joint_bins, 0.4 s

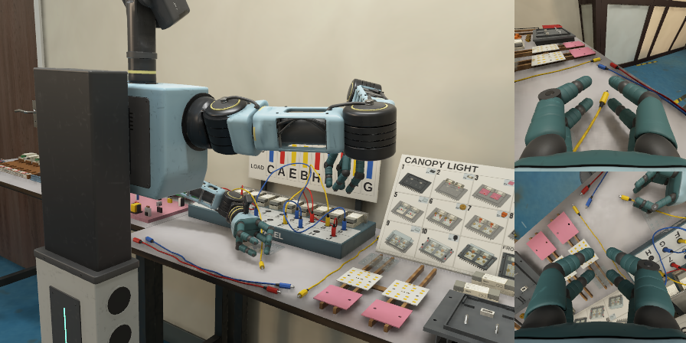R joints 113 85 -102 115 108 -103 -22, 358 -351 233, -17 12 -98, 57 82 0, 15, tips 19 -16 131, 19 16 131, -19 17 131, -19 -16 131. L joints 49 14 -90 75 141 -50 -13, 298 -167 48, -49 -84 -23, -87 50 0, 22, tips 19 19 131, 19 -19 131, -19 -19 131, -19 19 131. Torso joints 700. Base. Camera -661 -820 504, 80 56 -22, 58 -81 3

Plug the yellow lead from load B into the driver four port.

128 127 128 129 129 129 130 35 128 128 128 128 128 128 128 128 128 128 128 128 128 129 128 129 128 128 128 49 128 128 128 128 128 128 128 128 128 128 128 128 128 128 128 128
